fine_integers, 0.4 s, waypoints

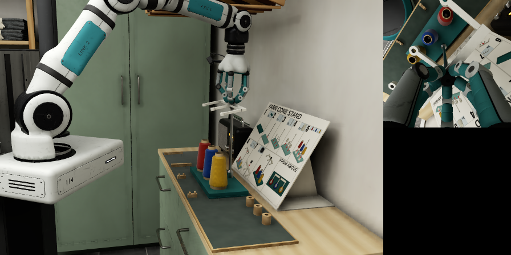R 423 496 305, -5 8 -100, 95 31 -2, 19, tips 0 -17 147, 18 -6 147, 12 14 147, -10 14 146, -15 -5 146. Base. Camera 691 -740 463, -31 93 -20, 95 32 1
42316,49599,30461,-18006,-24659,-556,1918,0,-1718,14733,1764,-642,14671,1168,1435,14661,-990,1392,14638,-1530,-525,14577,0,0,0

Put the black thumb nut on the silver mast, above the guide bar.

42347,49739,30478,-26344,-15134,80,467,200,-17,13833,-536,161,13170,-411,-317,13179,412,-180,13461,257,-52,13579,37,-35,-1
